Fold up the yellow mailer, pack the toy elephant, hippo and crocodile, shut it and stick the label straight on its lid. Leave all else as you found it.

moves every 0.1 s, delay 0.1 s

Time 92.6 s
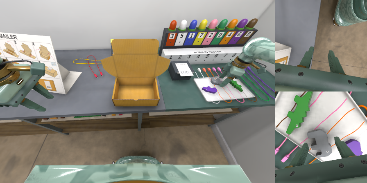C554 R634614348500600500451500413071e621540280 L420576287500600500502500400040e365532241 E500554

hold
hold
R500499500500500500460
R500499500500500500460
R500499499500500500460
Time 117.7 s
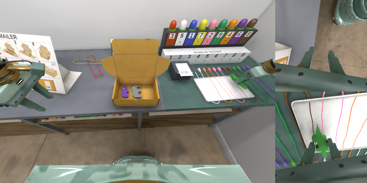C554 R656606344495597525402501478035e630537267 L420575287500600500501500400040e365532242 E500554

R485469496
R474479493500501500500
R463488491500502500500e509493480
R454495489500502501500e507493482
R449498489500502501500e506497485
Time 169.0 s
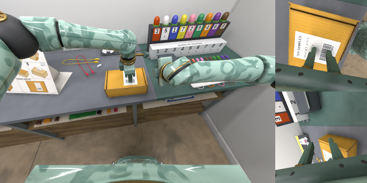C554 R527584342488564576510577437040e604544294 L490600341499600508515508401028e429526303 E500554

hold
R504496501497500500520 L500498499499500500500
R508493502494500499500 L499490499498500500500
R511490501492500498500 L498479500498500499500
R513487501491500498500 L495473498497500499532
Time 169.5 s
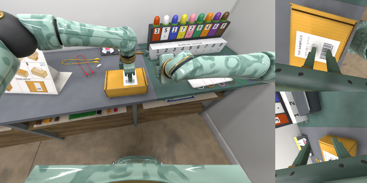C554 R529581342489570571511571431060e606540293 L489596340499600506515506401028e429524302 E500554

R511488501492500499500 L487476495
R508492501494500499500 L478483493501500499500
R504495500496500500500 L467487490503500498500
L460488487504499498500
L456489485504499498500
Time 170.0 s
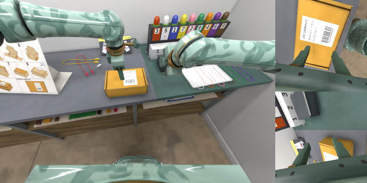C554 R533578343490577563512564424060e608535291 L476586336502600508515508401060e413518296 E500554

L455489485504500499500
L455489485504500499500
R500500500 L457489485504500499500e459496470
L462491487503500499500
L469492490503500499500
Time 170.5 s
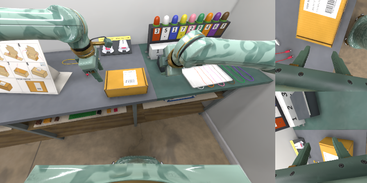C554 R533578343490577563512564424060e608536291 L455581328505599516516515402060e393516284 E500554

L477494493
L484496495501500500500
L492498497
hold
hold
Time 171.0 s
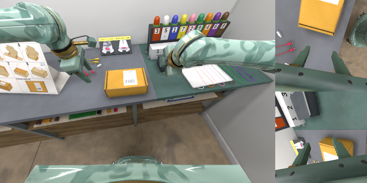C554 R533578343490577563512564424060e608535291 L445578325506598518516517403060e383518274 E500554

hold
hold
hold
hold
hold
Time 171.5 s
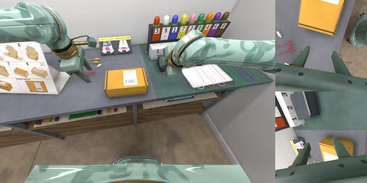C554 R533578343490577563512564424060e608535291 L445579325506598518516517403060e383518274 E500554

hold
hold
hold
hold
hold
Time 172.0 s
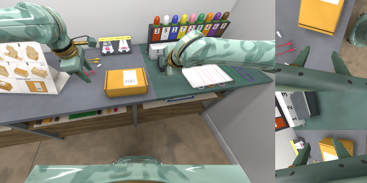C554 R533578343490577563512564424060e608535291 L445579325506598518516517403060e383518274 E500554

done
